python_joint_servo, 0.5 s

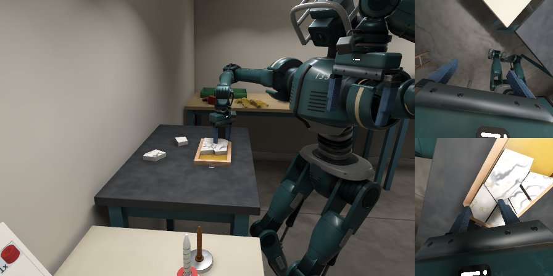R joints 89 76 -100 135 -98 82 132, 310 -278 40, 0 0 -100, 95 31 0, 63. L joints 151 75 -111 119 -57 115 -131, 292 333 308, 0 0 -100, 0 -100 0, 110. Torso joints 402. Base. Camera 784 723 444, -35 -87 -34, -93 37 1
right.servo_j([1.549, 1.322, -1.748, 2.360, -1.715, 1.440, 2.309])
right.gripper.move(0.063)
left.servo_j([2.627, 1.314, -1.929, 2.085, -0.992, 2.009, -2.286])
left.gripper.move(0.110)
torso.move(0.402)
base.move(0.000, 0.000, 0.000)

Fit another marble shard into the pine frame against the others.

right.servo_j([1.632, 1.321, -1.751, 2.245, -1.634, 1.471, 2.258])
right.gripper.move(0.069)
left.servo_j([2.625, 1.315, -1.929, 2.086, -0.994, 2.008, -2.286])
